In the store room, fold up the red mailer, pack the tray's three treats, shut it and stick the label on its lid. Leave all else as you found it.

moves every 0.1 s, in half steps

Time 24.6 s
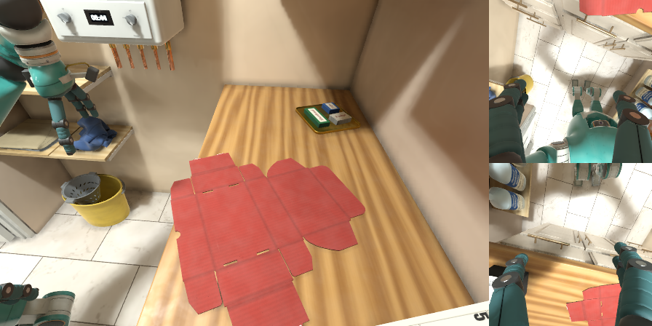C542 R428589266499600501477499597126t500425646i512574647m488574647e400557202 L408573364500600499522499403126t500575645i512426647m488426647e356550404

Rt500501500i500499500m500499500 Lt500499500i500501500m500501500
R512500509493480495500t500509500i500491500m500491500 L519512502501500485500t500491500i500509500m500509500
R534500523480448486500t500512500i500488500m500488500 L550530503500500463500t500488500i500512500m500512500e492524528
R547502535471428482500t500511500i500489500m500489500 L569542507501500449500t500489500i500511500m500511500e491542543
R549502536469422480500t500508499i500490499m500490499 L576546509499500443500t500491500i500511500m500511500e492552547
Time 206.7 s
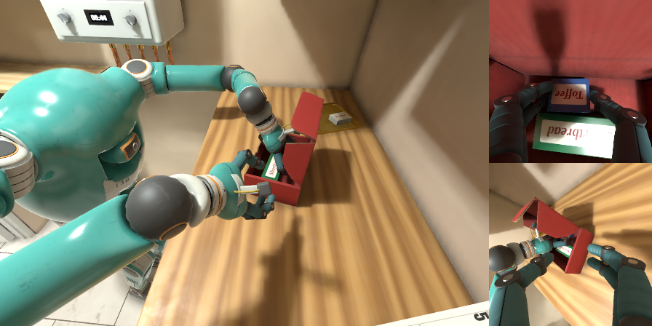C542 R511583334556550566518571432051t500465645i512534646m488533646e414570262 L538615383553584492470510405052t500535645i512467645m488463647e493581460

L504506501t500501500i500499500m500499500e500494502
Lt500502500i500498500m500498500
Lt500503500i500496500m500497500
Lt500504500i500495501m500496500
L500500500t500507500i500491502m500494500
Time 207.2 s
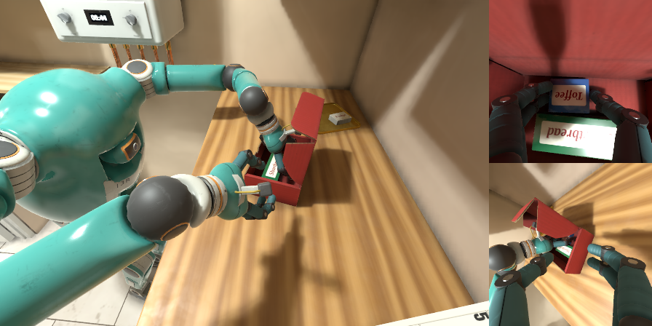C542 R511583334556550566518571432051t500465645i512534646m488533646e414570262 L538616383552585492470510405060t500539645i512464645m488459647e493580460

L493478504498500498500i500490502m500497500
L484448510497500495500i500492501
L468428524498500490500i500498500
L452426542497500488500
L453436562497496488500e487468558
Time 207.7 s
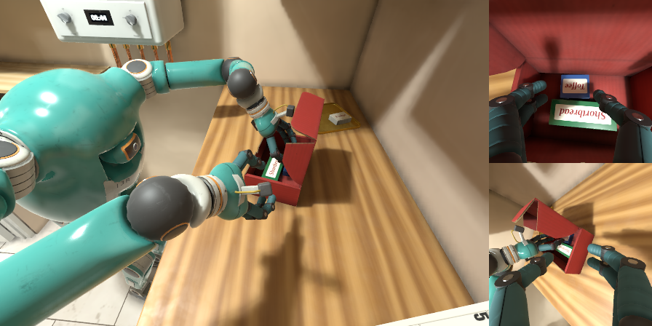C542 R511583334556550566518571432051t500465645i512534646m488533646e414570262 L532603388558581490470510405070t500544645i512456646m488457647e492575466

L464450578500492490500e481468570
L492468590499486494500e476476573
L516488597498478500500e473486572
L531498602499474504500
L535502601499474506500
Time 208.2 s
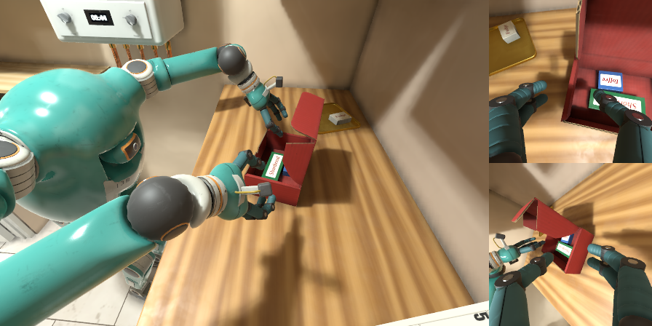C542 R511583334556550566518571432051t500465645i512534646m488533646e414570262 L530596412562579498485509402070t500544645i512457646m488457647e485570484

L549500589499476504500
L566504575499478504500
L582508563499478504500
L590508555498478502500
L592508553498478500500e508504488
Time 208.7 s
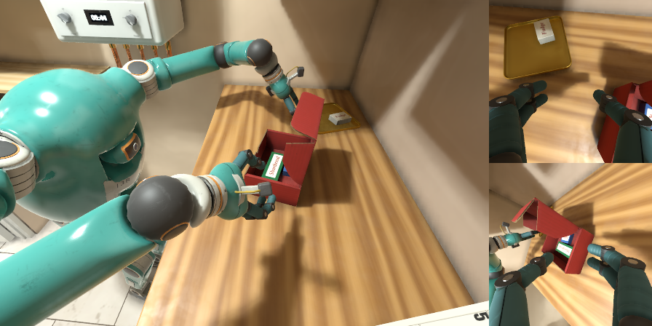C542 R511583334556550566518571432051t500465645i512534646m488533646e414570262 L548597432558581509506507400070t500544645i512457646m488457647e482571491

L592508553498478500500e510500481
L593512551498480498500e515504474
L596516544497480497500e519508465
L597522540499478494500
L599520537498478492500
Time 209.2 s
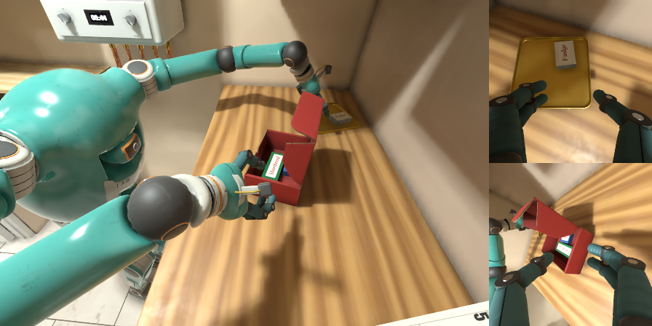C542 R511583334556550566518571432051t500465645i512534646m488533646e414570262 L573601446555581518526504403070t500544645i512457646m488457647e486572483

L594520534498480492500
L590518533498482492500
L567514524501486494500
L531508509
L508500500
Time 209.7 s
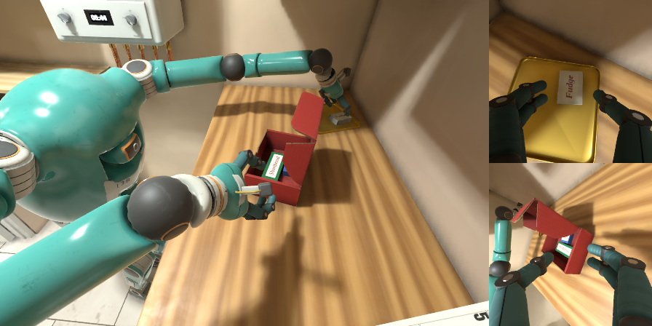C542 R512583334556550566518571432051t500465645i512534646m488533646e414570262 L592605454555580525539502408070t500544645i512457646m488457647e492573467

hold
hold
L508530500498500509500t500497500i500502500m500502500
L513556505495500515500t500489499i500508500m500508499
L511558502495500515500t500497500i500502500m500502500
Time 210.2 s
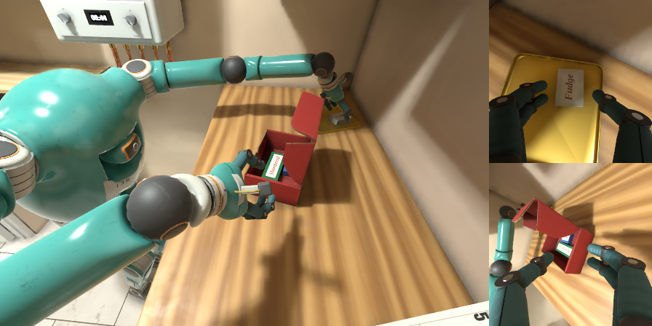C542 R511583334556550566518571432051t500465645i512534646m488533646e414570262 L593611455551583524539503408065t500541645i512459646m488459647e493575461

L504540501496500511500t500489499i500510500m500509499
L502520500t500503500i500500501m500499500
Li500499500
L500504500t500506501i500497500
hold
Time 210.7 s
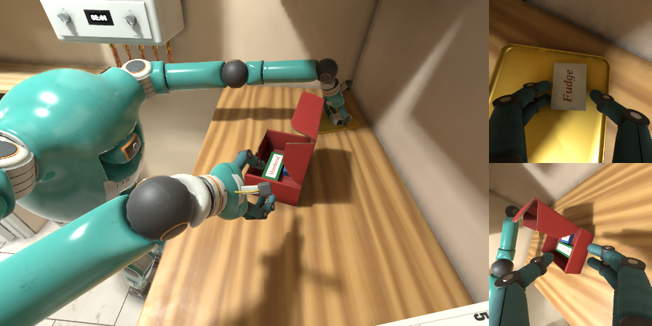C542 R511583334556550566518571432051t500465645i512534646m488533646e414570262 L594616455547585523539503408060t500539645i512462647m488462646e494575455

Lm500498501
Lt500495500i500504500m500503501
L500502502t500489500i500511500m500505501
L500500502
Lt500495500i500505500m500505500
